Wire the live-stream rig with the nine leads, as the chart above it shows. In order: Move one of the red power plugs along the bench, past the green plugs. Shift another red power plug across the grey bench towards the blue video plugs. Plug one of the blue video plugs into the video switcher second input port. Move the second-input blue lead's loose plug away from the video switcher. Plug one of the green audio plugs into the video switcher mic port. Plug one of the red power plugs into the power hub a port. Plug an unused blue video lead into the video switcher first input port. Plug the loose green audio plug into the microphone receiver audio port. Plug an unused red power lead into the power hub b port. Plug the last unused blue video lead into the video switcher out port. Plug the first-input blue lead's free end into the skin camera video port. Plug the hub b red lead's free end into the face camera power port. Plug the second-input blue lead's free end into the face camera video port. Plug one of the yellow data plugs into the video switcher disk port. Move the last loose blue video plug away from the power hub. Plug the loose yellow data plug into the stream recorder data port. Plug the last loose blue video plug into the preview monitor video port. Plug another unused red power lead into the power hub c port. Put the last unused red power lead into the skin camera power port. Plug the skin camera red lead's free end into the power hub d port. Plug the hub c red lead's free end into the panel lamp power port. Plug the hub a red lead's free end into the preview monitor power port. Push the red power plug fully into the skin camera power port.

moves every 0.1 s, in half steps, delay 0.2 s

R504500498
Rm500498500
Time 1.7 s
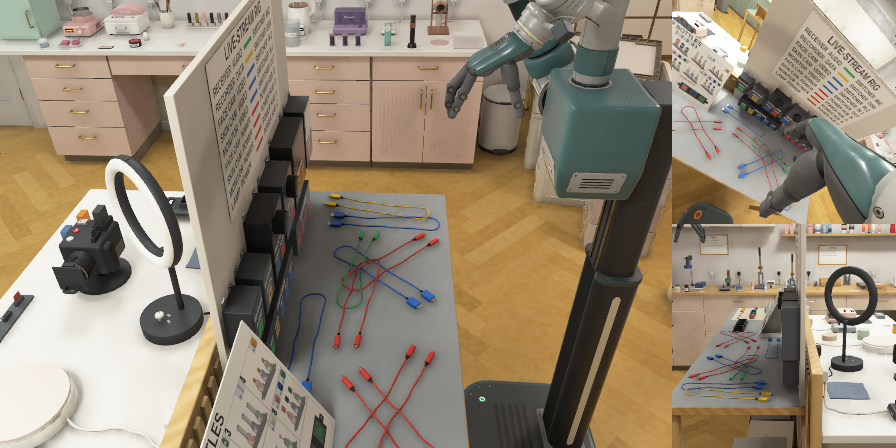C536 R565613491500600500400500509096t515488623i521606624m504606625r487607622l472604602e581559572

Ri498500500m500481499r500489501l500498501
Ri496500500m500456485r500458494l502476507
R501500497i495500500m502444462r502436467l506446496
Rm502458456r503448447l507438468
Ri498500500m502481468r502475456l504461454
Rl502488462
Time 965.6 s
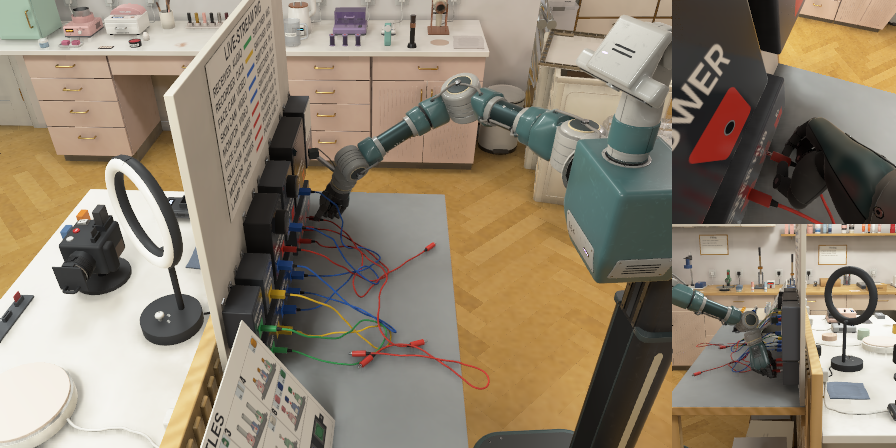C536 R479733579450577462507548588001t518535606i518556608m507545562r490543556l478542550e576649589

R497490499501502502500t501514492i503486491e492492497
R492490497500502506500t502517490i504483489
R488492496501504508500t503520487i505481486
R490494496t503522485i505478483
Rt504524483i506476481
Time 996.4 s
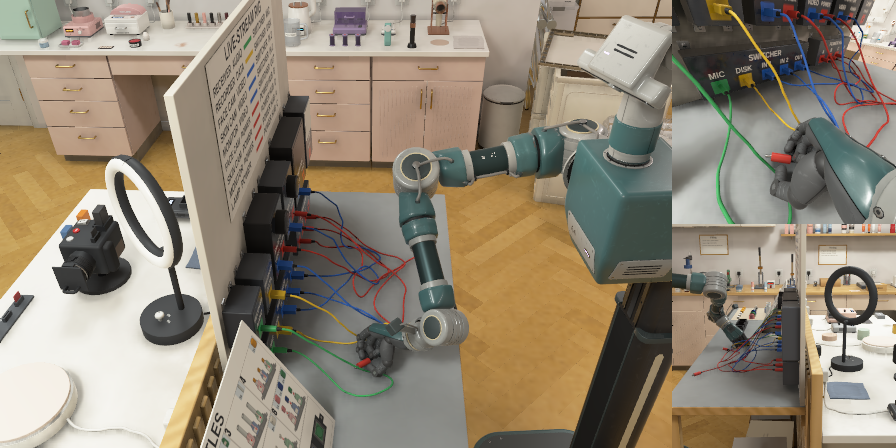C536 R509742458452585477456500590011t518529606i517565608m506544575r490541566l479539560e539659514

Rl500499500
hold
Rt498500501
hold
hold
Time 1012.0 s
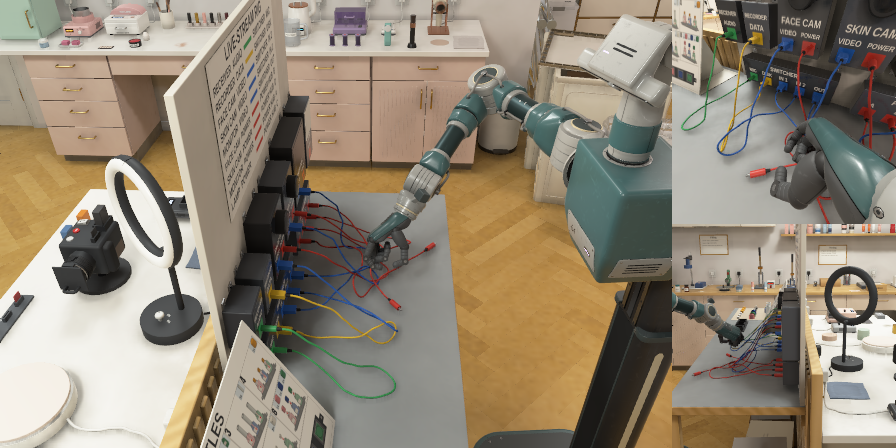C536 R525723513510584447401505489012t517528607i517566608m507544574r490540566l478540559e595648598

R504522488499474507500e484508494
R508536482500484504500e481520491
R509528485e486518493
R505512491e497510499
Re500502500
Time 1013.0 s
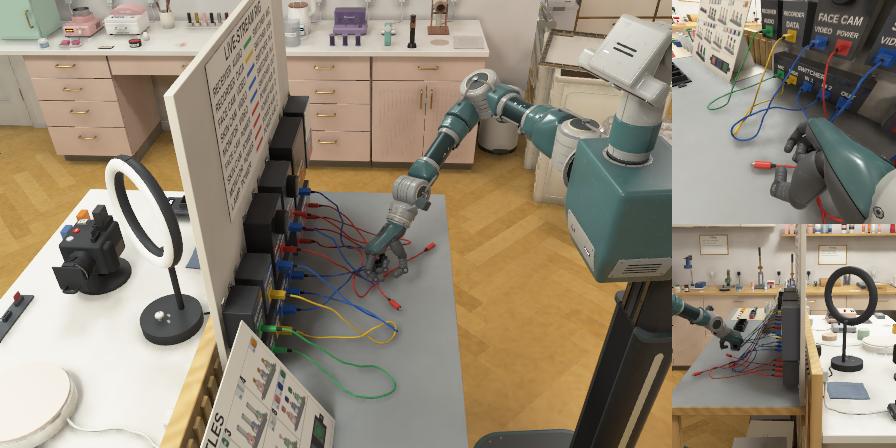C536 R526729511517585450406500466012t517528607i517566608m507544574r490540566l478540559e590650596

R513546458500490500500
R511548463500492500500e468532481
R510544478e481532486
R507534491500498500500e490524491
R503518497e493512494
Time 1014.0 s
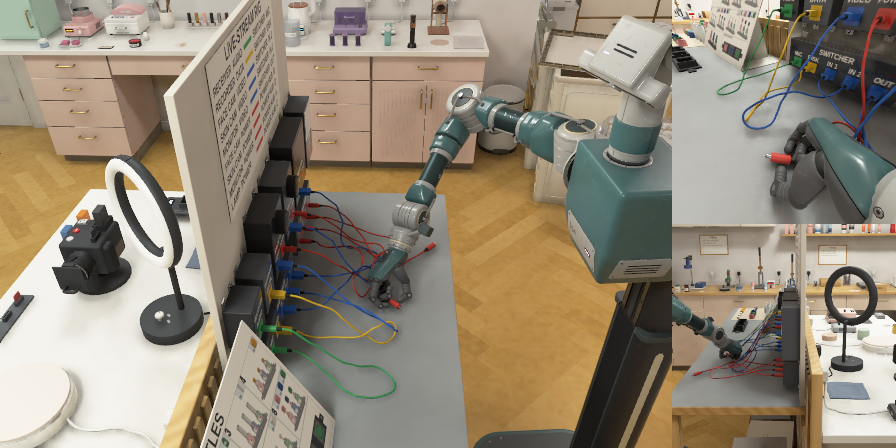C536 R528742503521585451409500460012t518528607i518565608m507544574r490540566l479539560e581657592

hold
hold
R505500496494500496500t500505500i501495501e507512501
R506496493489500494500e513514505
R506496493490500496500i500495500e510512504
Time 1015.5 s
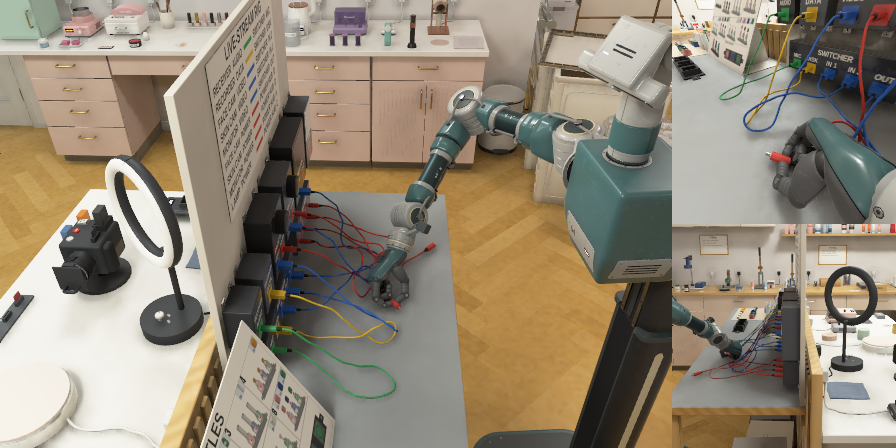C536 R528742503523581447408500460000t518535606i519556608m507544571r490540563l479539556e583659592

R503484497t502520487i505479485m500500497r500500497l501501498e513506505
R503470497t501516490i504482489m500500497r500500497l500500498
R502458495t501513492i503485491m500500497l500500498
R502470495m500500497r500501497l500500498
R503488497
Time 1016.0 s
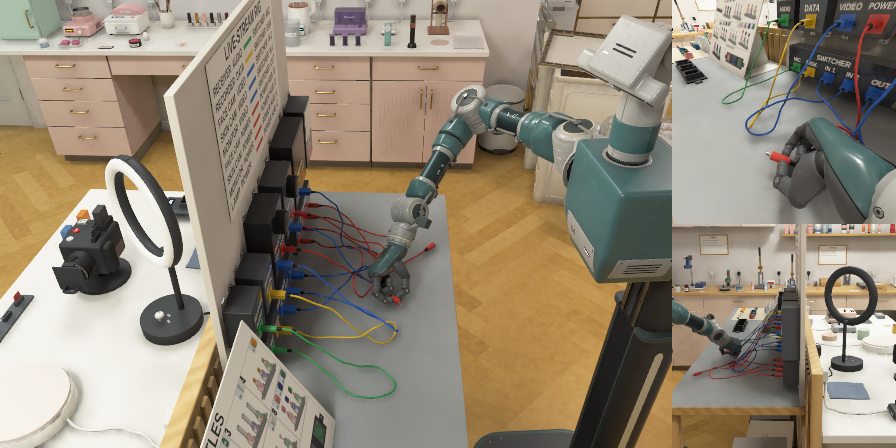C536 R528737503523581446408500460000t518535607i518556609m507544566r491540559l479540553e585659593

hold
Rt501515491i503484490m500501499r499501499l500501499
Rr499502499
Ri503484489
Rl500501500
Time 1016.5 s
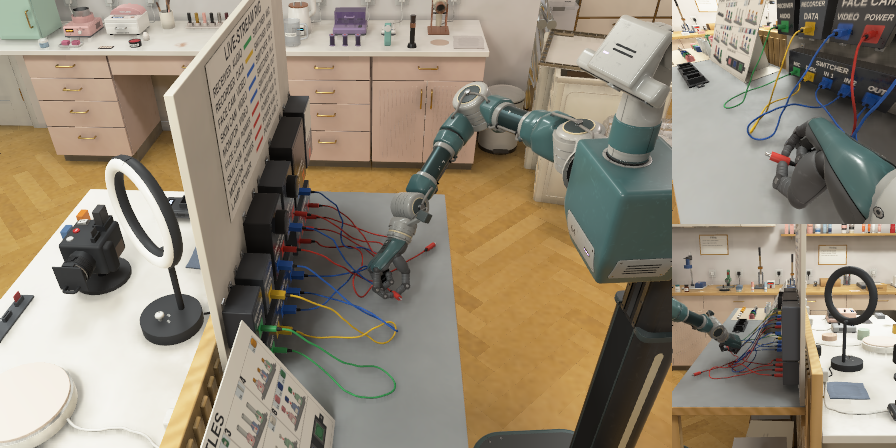C536 R528734503524581446408500460000t518535607i519556609m507544563r490541556l479541551e586657594

R503498497r500501500
R503480497501502502500
R501460497503506501500
R503462497505514502500
R502476495507520501500
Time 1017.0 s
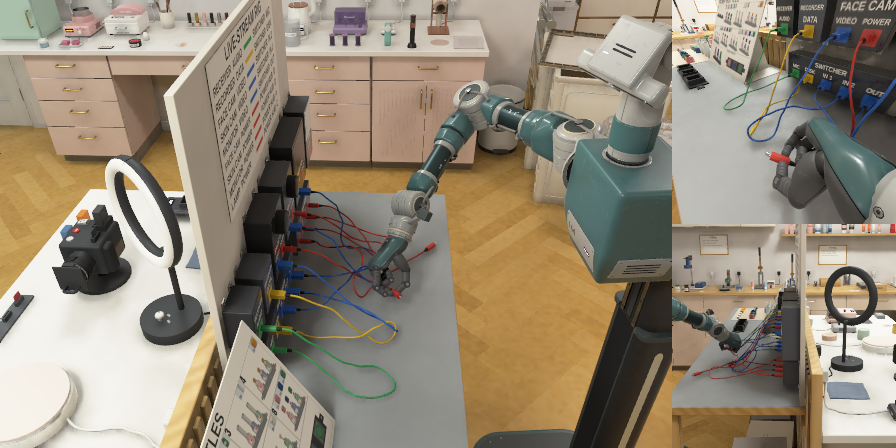C536 R528732503523581446408500461001t518535607i519556609m507545563r490543556l478542551e586657594

R500486496507522501500
R498488496510528502500
R497488497512534504500
R497486497512536504500
R497486497512536504500
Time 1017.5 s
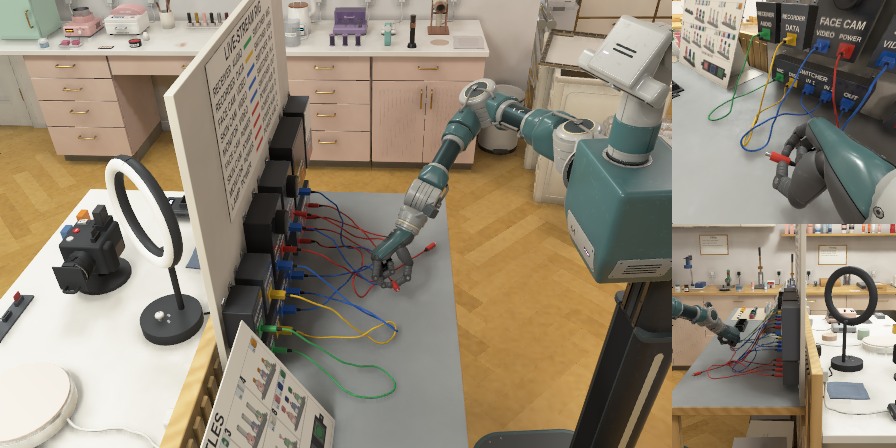C536 R528727502511585449402501480001t518535607i519556609m507545563r490543556l478542551e590656596

R497486497512538502500
R498486496511538500500t501517490i503483489
R499486498511536500500t502518488i504482487
R500488500510536498500t502520487i504480486
R500486504508538499500t502521486i504479485
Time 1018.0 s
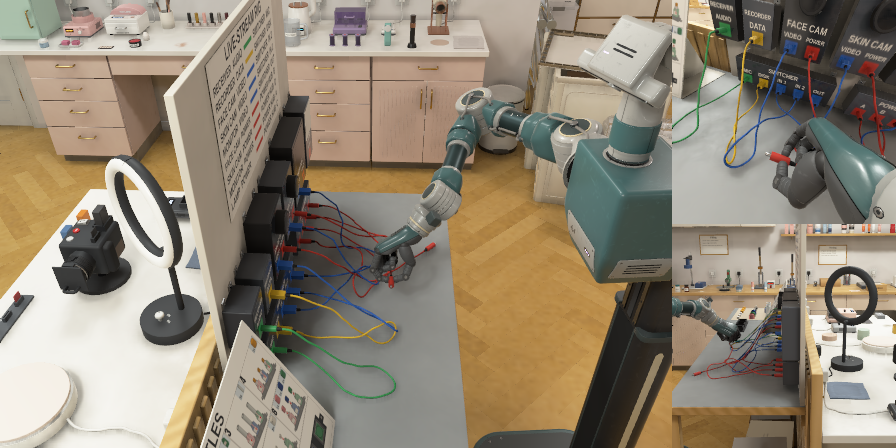C536 R526723502494590457401500513001t518535607i519556609m507545563r490543556l478542551e588661594

R499486509506538500500t503523484i506477483
R498486512504538498500t503525483i506476481
R501486513502536499500e473498481
R500484515502538499500t503526481i506475479e473498483
R500484515504538498500e473502481
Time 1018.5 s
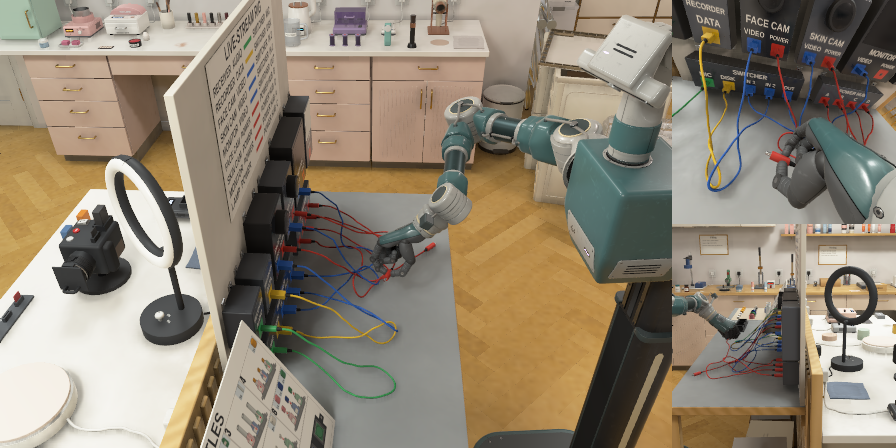C536 R525720505483592466411500546000t519535607i518556609m507545563r490543556l478542551e580665589

R499484513504538498500e472506479
R499484513502538499500t503528479i507474477e474506478
R499484513502538499500e474506478
R499484513502536499500e476506478
R500484515501536497500t503527479e474490478
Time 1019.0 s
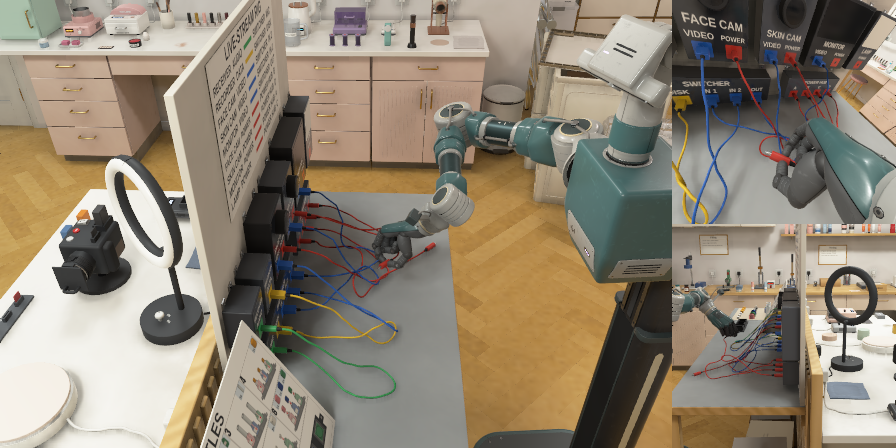C536 R524716510473593475433500574000t519535607i518556609m507545563r490543556l478542551e572665584

R499484518501538497500e471470482
R496482532502538499500e481460491
R495478550502538499500e499454509
R495476571502538499500e517444525
R493474583500538500500e525430529
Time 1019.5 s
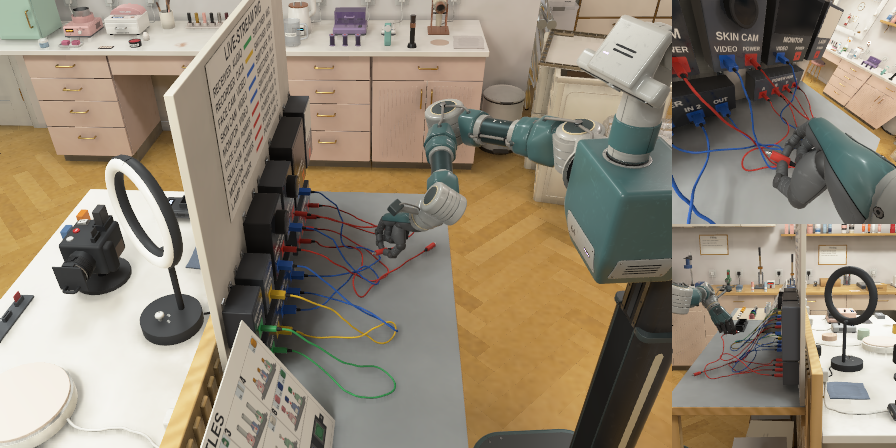C536 R522712517468594486462500592000t519536607i518556609m507545563r490543556l478542551e565661579

R493474587500538500500e534438534
R492472590500538500500
R491472593502534499500
R490476595502530499500
R489478598501524502500
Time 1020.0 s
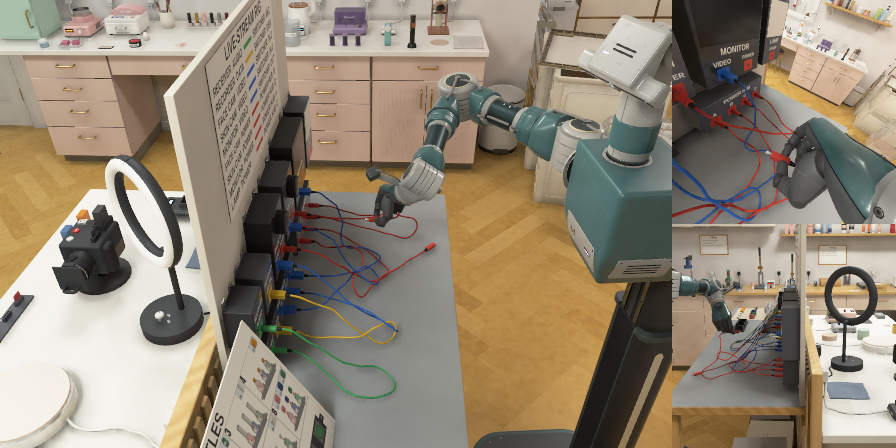C536 R519705541465594498496500600000t519536607i518556609m507545563r490543556l478542551e573647587

R488480600502518504500
R486482601502512504500
R486484601502510504500
R486484601500508504500
R483482600500506506500
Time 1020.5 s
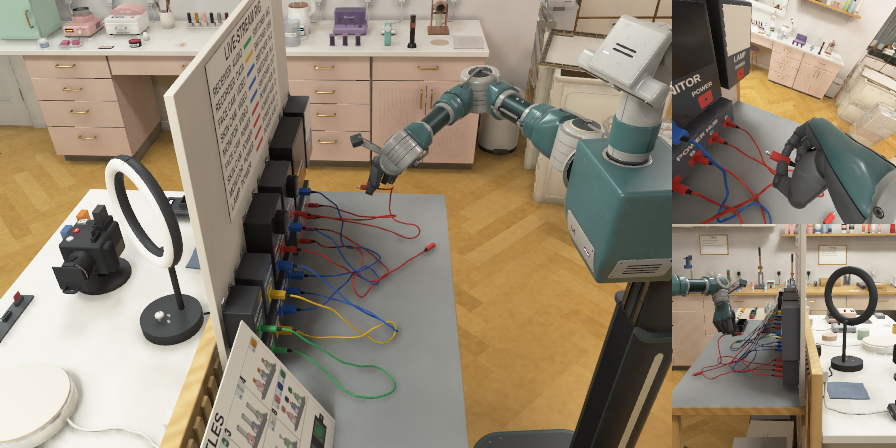C536 R515700568464593505513500599000t519536607i518556609m507545563r490543556l478542551e587646595

R484466591502504506500
R482446581503500507500
R477448579502494510500
R471468588503490512500
R468500589503490512500
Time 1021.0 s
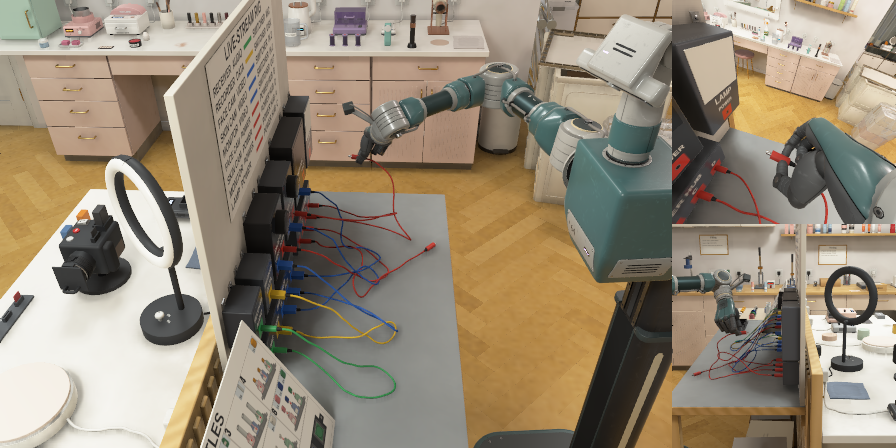C536 R509691594459591506516500599000t519536607i518556609m507545563r490543556l478542551e599646600

R467530581503492512500
R458548554501494508500
R446552527502496504500
R442538507
R448522500e448498485
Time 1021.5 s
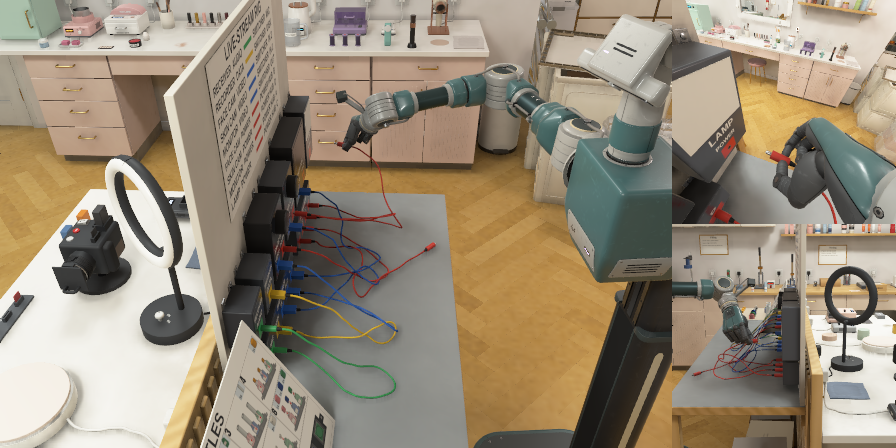C536 R500694613452588504509501600000t519536607i518556609m507545563r490543556l478542551e603647601

R469508498501500502500
R490502498
hold
hold
hold
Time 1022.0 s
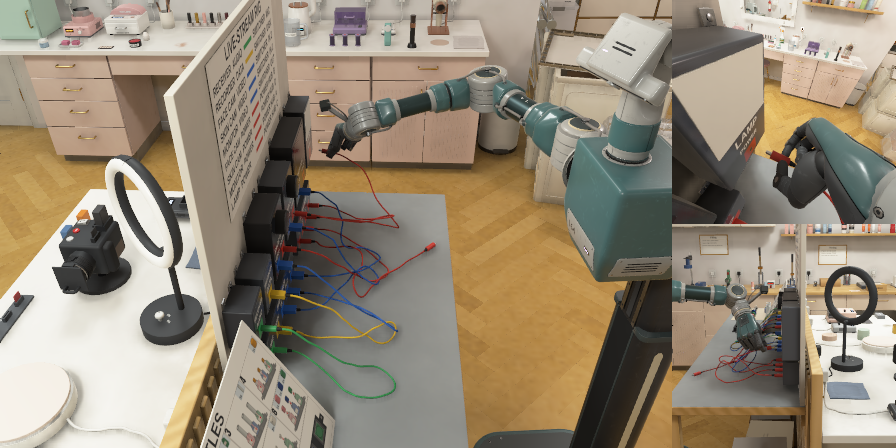C536 R489700614451587504508500600000t519536607i518556609m507545563r490543556l478542551e593647598

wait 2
R503498497
hold
R499500498499498498500e495512498
R487504501499494487500e477510492
R478506500499492481500
R473502498
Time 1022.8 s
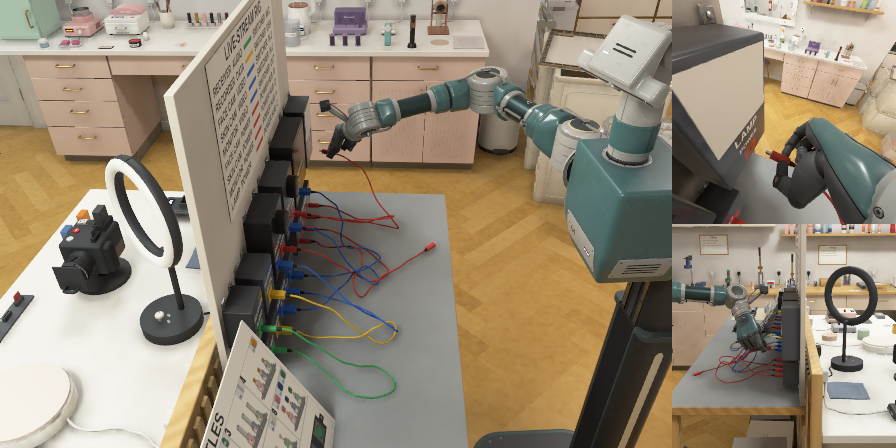C536 R489701615452588504508500600000t519536607i518556609m507545563r490543556l478542551e593648598

R480500498
R487498499500500500500
R491496499
R495494498
R496492495
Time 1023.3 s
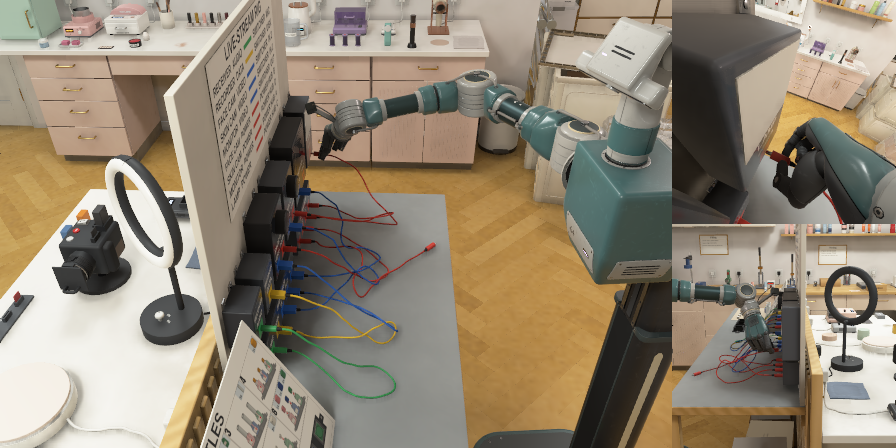C536 R483702615459591502505500600000t519536607i518556609m507545563r490543556l478542551e586648595

R498490494
R495490493
R491492493500500506500
R488494492500498511500
Ri507473476
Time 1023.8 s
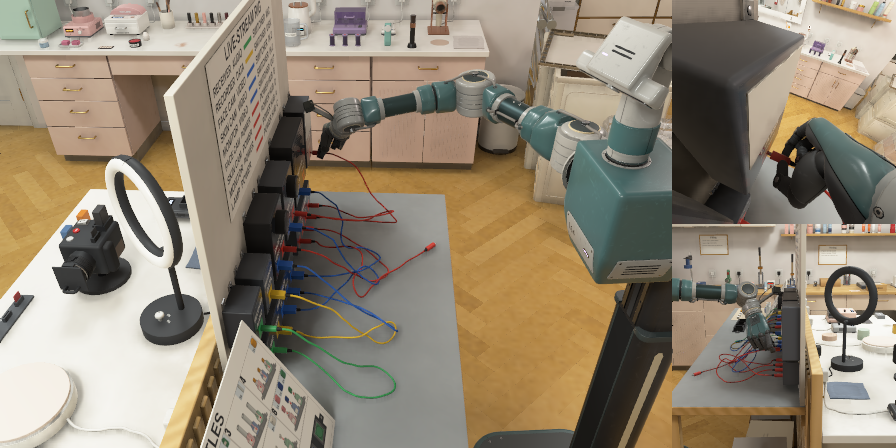C536 R482701615459591502505500600000t518536607i518557609m507545563r490543556l478542551e584648594

R492494492
hold
hold
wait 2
R490494491500498506500
R485496489502498510500
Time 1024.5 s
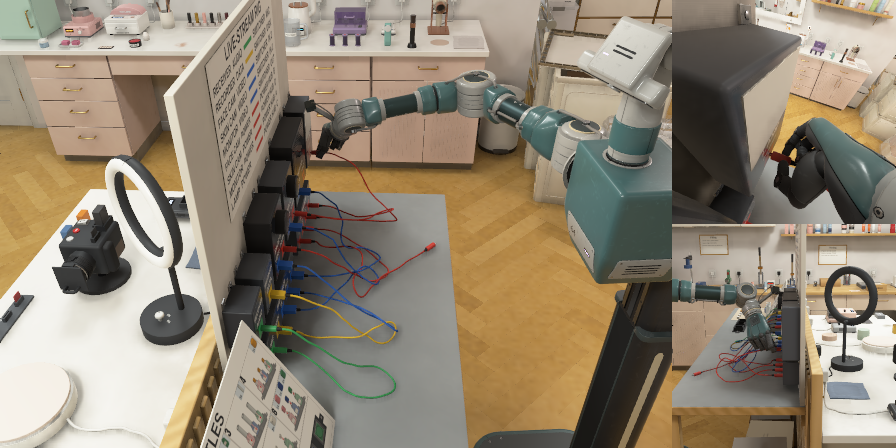C536 R481701615456590502505501600000t518536606i518557609m507545563r490543556l478542551e584649594

R482496488502498510500
R479496487501498508500t505525481
R481494486
R478494488
hold
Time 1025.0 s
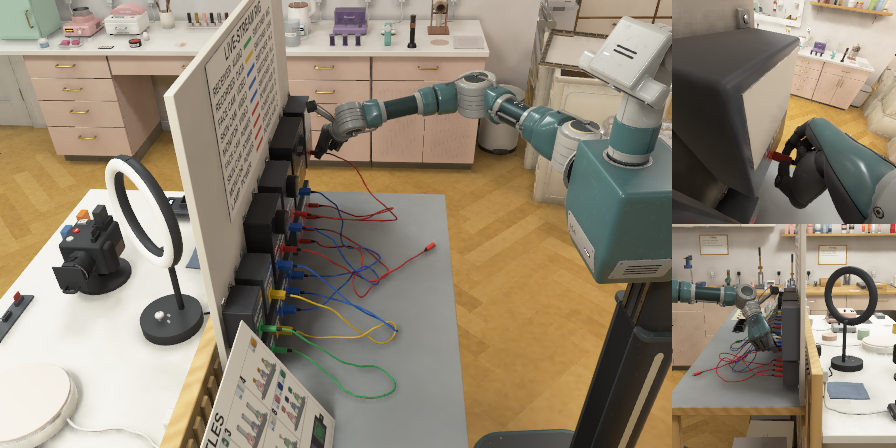C536 R480701615451587503506500600000t517537606i518558609m507545563r490543556l478542551e585649594

hold
hold
R492496492t503514491i504483490
R501498497t501500500i500499500
R503498497t500499500i500501500
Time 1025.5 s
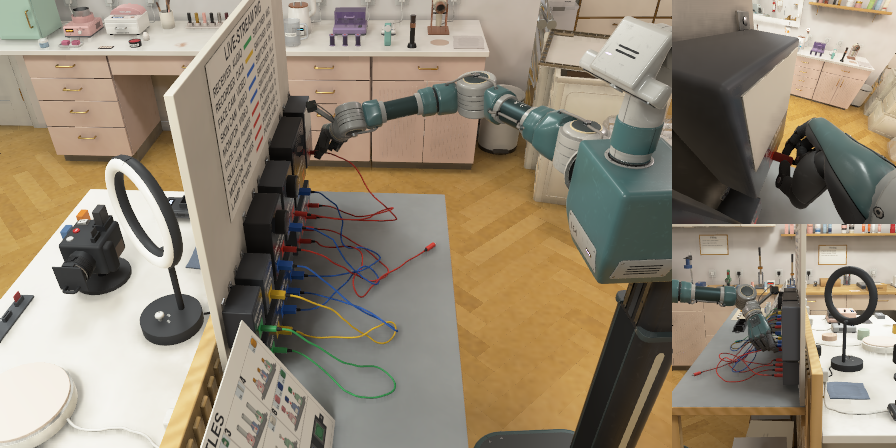C536 R479701615450587503506500600000t516537606i518558609m507545563r490543556l478542551e584649594

R502494495t500498500i500502500
R515474494t500498500i500502500
R534452492500500500500t500497500i500501499
R562440487500502500500t500493501i499506498m500499504r500498503l501498502
R577442477500508500500t501494501i499505499m500498507r500497504l500499503
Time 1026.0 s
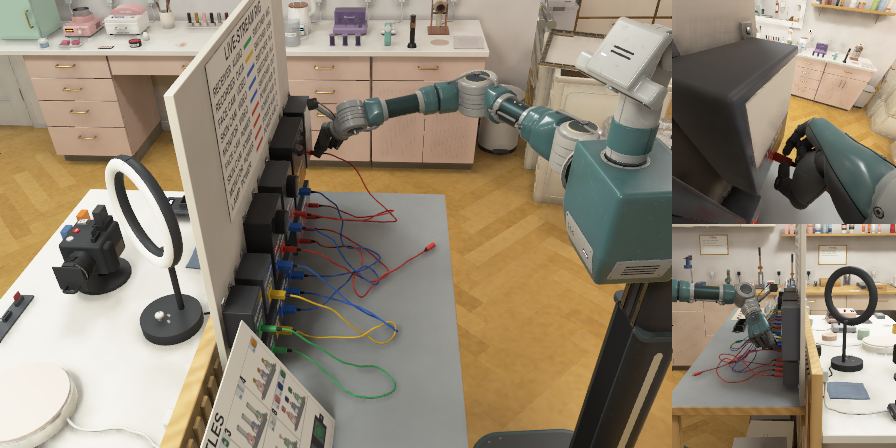C536 R480697614450587502504500600003t516535606i518561610m507545563r490543556l478542551e586649595

R573462452500518500500i500503499m500498507r500498506l501498506
R560482425500528500500t501499500m499500506l500499504
R546496412500536500500m499501505
R540502408500538500500r500500502l500500502e459494485
R541504407500538500500r500500502e450492479
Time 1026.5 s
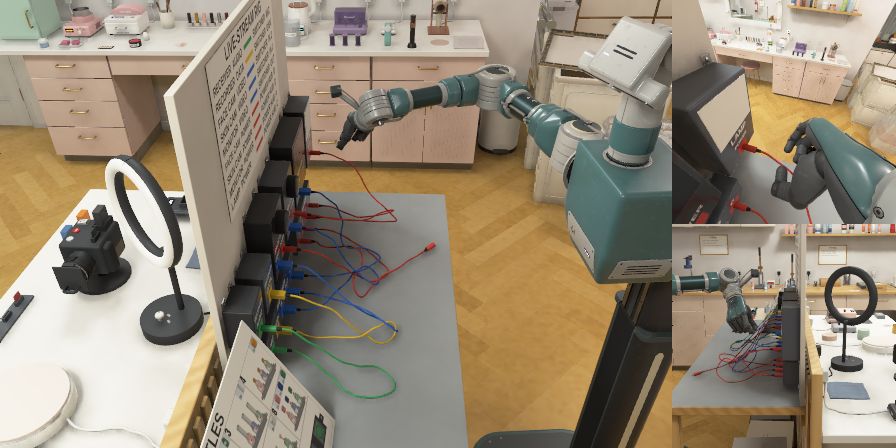C536 R498687603450586510520500598010t517529607i518566608m506543571r490540562l478540556e597647599

R543502411500538500500r500500502
R541502420500534500500r500500502l500500501
R535506427499530498500r500500502e452470472
R535508427499530498500e449432465
R541510420500534500500l501499501e445420456
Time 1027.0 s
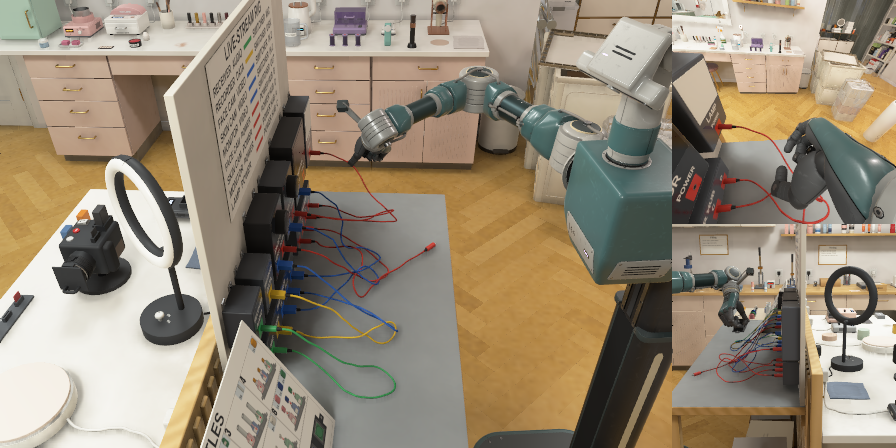C536 R508688584455586524548501588011t517529606i518566608m506544574r490540565l478540558e585646594

R546518414500536500500e443436450
R550526412502538499500e441456447
R547528420502538499500e444474448
R538526434500538500500e452486453
R529522449499538498500e462490460
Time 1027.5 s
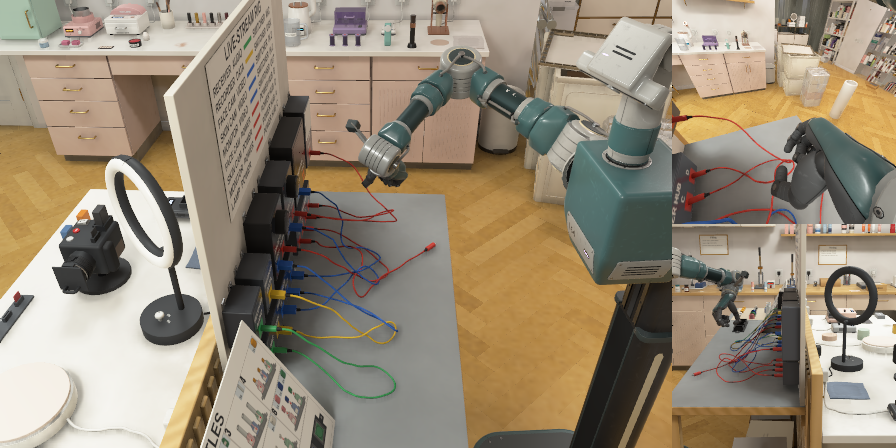C536 R520693562465586538574500567011t517529606i518566608m506544574r490540566l479539560e571630583

R520518464499540498500e468490464
R512514476500540500500e474490468
R508512484500538500500e483500481
R508510488500536500500e490508491
R508508492500536500500
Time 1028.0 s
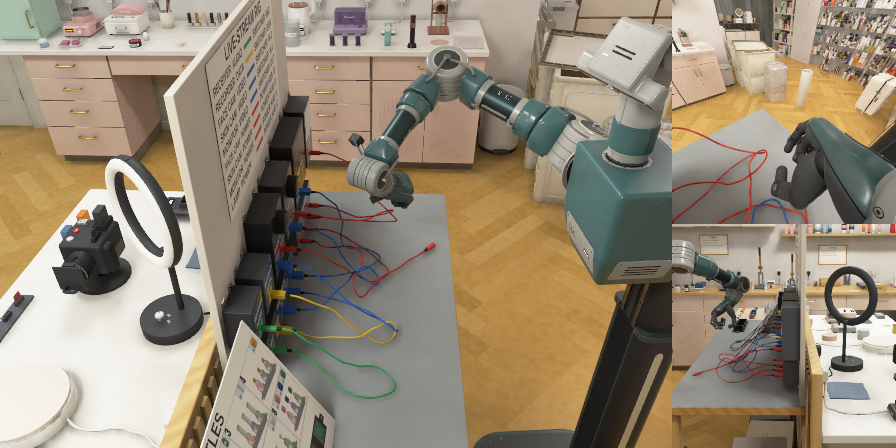C536 R526698552481585548593500536011t517529606i518566608m506544574r490540566l479539560e561626572

R507508495500538500500
R509510496500538500500
R514514496500538500500
R516518498501538502500
R518520497501536502500
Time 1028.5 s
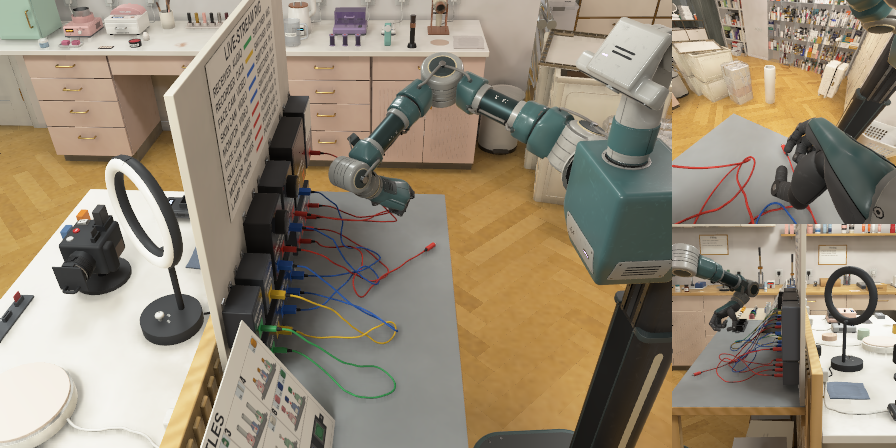C536 R529701551499585552600500503011t517529606i518566608m506544574r490540566l479539560e559629570

R522522495500536500500
R524524496500538500500
R524528496500538500500
R527532497500536500500
R529534497500536500500
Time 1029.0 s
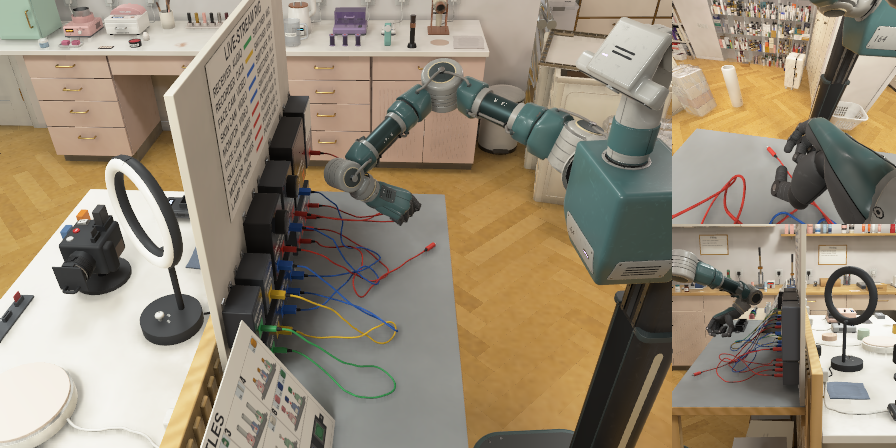C536 R534706550515585550596500471011t517529606i518566608m506544574r490540566l479539560e560634574

R531534496500538500500
R533536495500538500500
R533538497500536500500
R534540499500534500500
R532544500500530500500
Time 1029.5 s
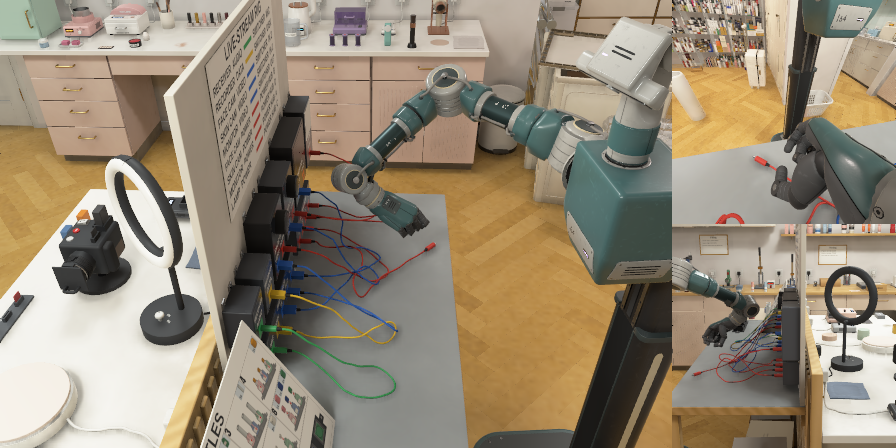C536 R542717549533585541578500438011t517529606i518566608m506544574r490540566l479539560e565640579

R528550504500520500500
R522546506500510500500e511528511
R512526504e510522509
Re503510503
hold
